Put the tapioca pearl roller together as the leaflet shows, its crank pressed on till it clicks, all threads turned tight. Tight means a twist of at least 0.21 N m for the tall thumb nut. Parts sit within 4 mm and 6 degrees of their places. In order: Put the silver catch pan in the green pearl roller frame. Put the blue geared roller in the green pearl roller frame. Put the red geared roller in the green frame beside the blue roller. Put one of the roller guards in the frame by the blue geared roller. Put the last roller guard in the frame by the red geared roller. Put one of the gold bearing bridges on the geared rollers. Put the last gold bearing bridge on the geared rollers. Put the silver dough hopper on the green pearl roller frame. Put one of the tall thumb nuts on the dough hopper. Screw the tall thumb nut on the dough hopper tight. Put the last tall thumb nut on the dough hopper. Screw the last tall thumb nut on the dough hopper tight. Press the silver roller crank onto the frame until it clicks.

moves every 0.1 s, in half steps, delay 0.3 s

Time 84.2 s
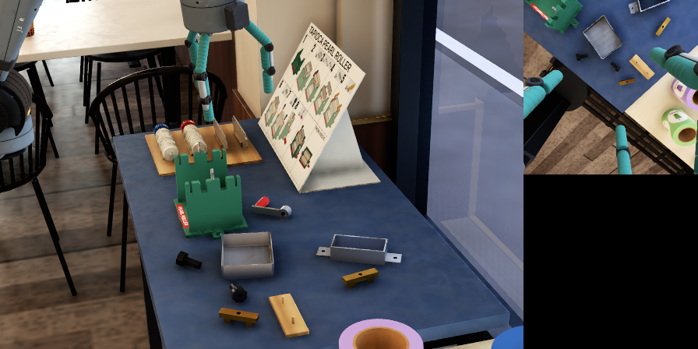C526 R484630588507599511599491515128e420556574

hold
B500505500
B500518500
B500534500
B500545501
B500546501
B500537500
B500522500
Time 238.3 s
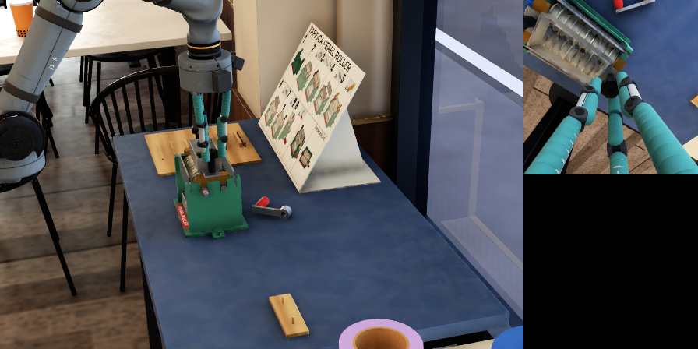C526 R472676641500600500600500495026e422586616

R502500498500602500500
R502500498498596500500
R502500498498558500500
R502500498498520500500
hold
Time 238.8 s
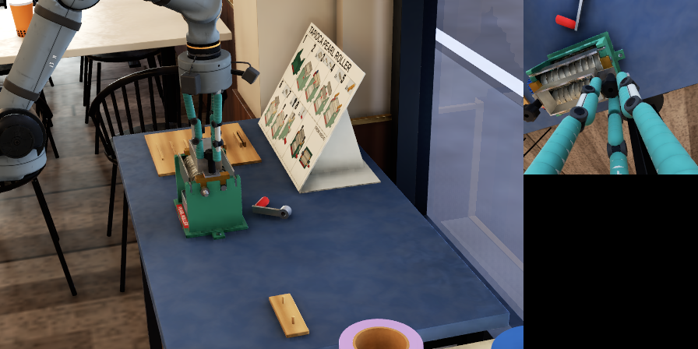C526 R472677641500600500551500414026e421585618

hold
R500500500498490500510
R500500500500476500509
R500500500500442500500
R500500502498410500500
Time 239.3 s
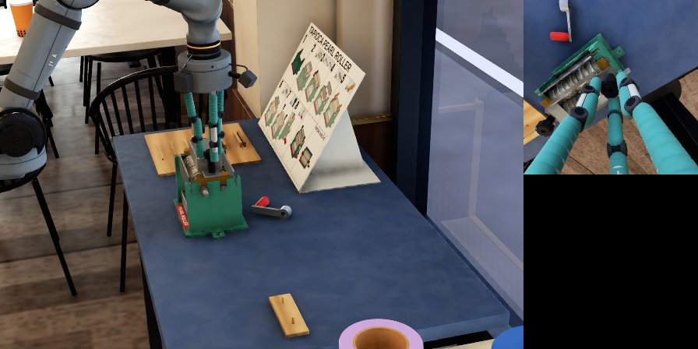C526 R472677641500600500536500407026e421585619

R500500502498396500500
R500500502500394500500
R500500500500396502500
R498500500500396502500
R498500500502394502500
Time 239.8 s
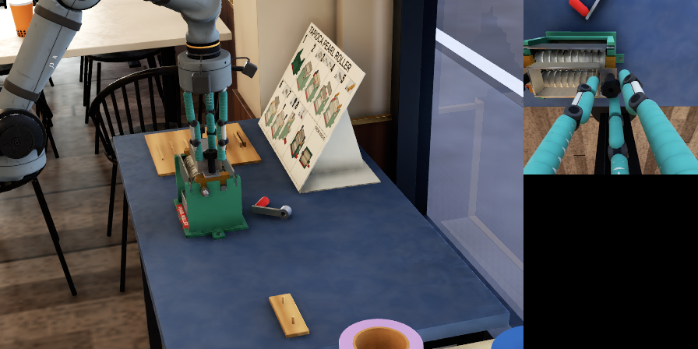C526 R472677641500600499588499453036e421585618

R500500500502394500500
R500500500500396500500
R500500500500396500500
R500500500500394500500e504508489
R500500500500396502500
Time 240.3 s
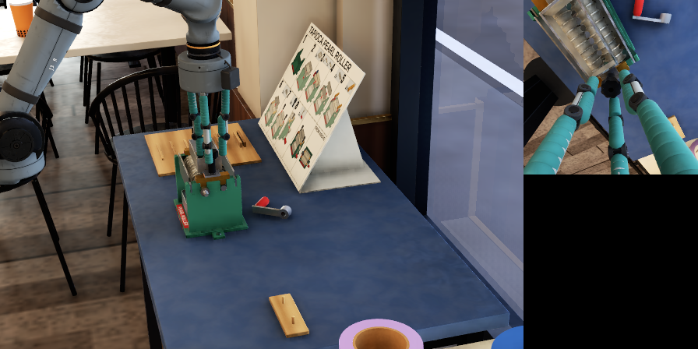C526 R472677641500600500587500549036e422586616

R500500500500396502500
R500500502502394502500
R500500500502394500500
R500500498500396500500
R500500500500396500500
